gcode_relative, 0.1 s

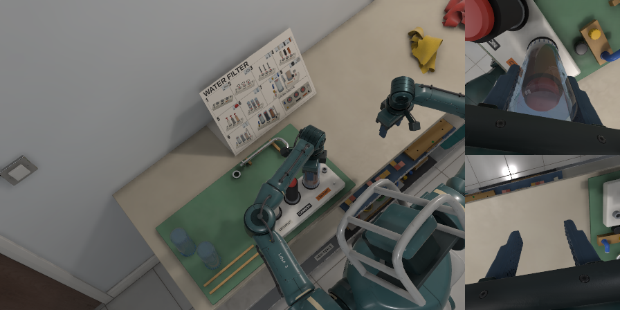R 360 -360 1063, 0 0 -100, 0 100 0, 54. L 452 -110 974, 0 0 -100, 64 -77 0, 57. Base. Camera -39 374 2393, 44 -20 -88, -62 -78 -13

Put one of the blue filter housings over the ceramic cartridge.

T2 G91 G1 X0.0 Y0.0 Z0.0 A-0.1 B-0.1 C-11.0 S47.4
